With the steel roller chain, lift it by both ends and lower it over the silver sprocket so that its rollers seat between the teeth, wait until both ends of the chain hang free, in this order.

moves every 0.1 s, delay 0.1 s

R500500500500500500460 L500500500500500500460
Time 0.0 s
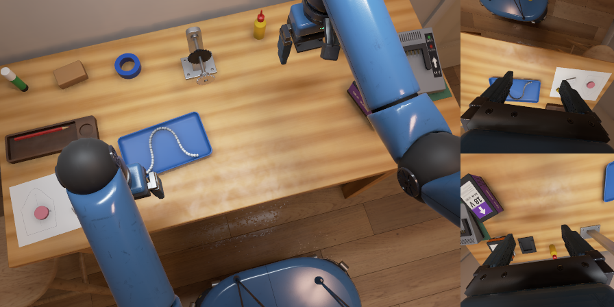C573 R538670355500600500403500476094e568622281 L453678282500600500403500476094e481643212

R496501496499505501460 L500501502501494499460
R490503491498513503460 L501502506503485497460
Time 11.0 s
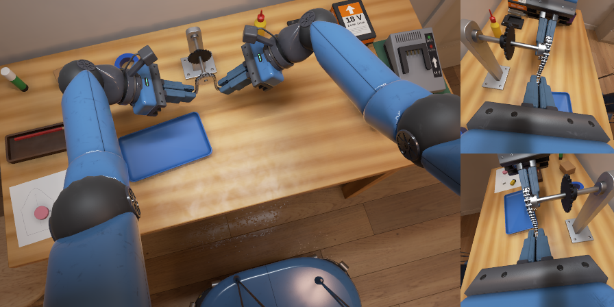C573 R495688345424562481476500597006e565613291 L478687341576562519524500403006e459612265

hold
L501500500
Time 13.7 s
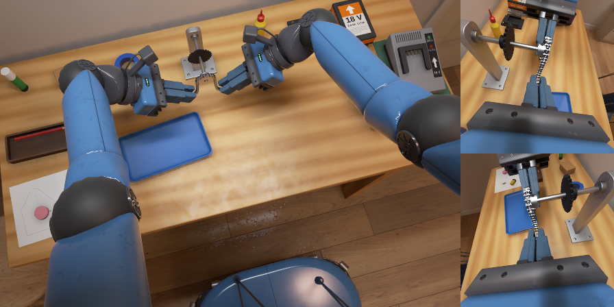C573 R495688344424562481476500597006e565613291 L478687341576562519524500403006e459612265

hold
hold
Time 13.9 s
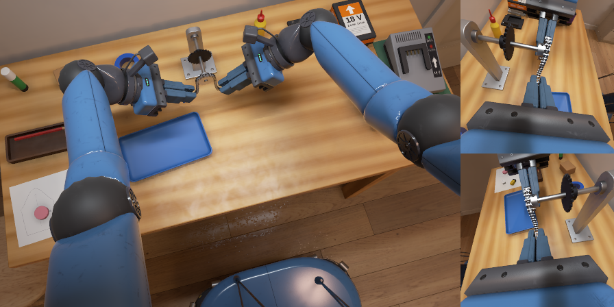C573 R495688344424562481476500597006e565612291 L478687341576562519524500403006e459612265

hold
hold
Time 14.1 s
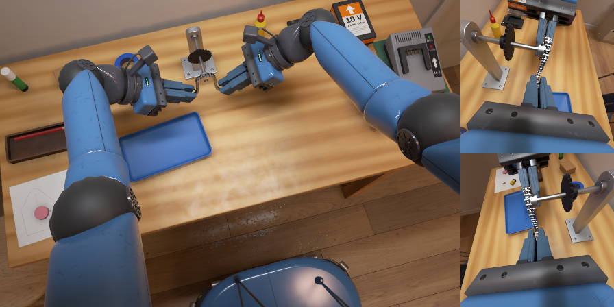C573 R495688345424562481476500597021e565612291 L478687341576562519524500403020e459612265

L500500499
R501499499
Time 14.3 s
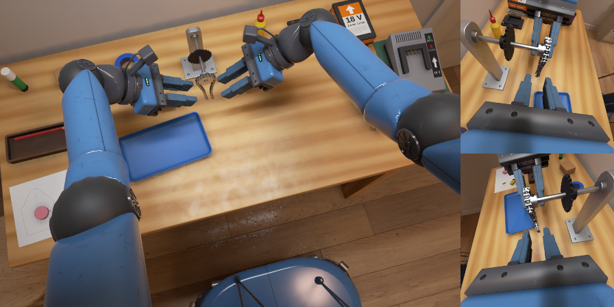C573 R495688345424562481476500597026e565612291 L478687341576562519524500403026e460612265

R508495501 L492495498
R518489504 L482489495
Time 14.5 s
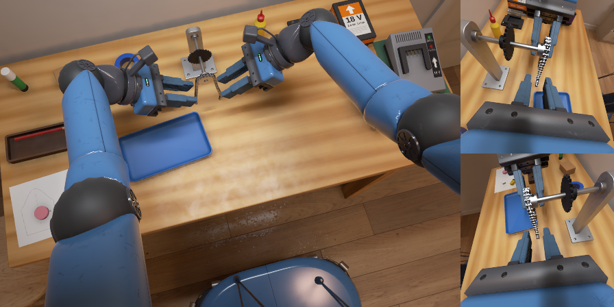C573 R495688344424562481476500597026e566615289 L478687341576562519524500403026e459613264

R527482507 L473483492
R533478508 L467479491
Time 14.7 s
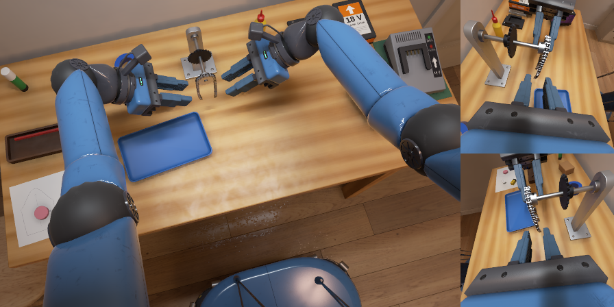C573 R500685346424562481476500597026e570619286 L473684339576562519524500403026e457615261

R531480507 L469480491
R525485505 L476484493
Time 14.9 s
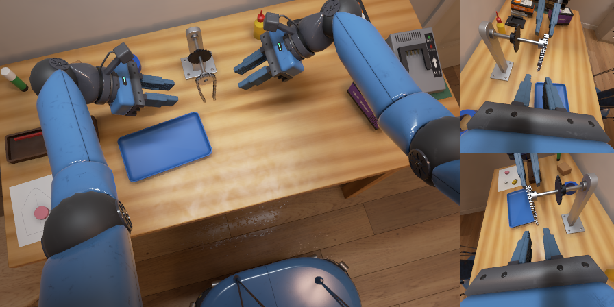C573 R508680348424562481476500597026e574621285 L465679338576562519525500403026e454615259

R515491503 L486491496
L494496499
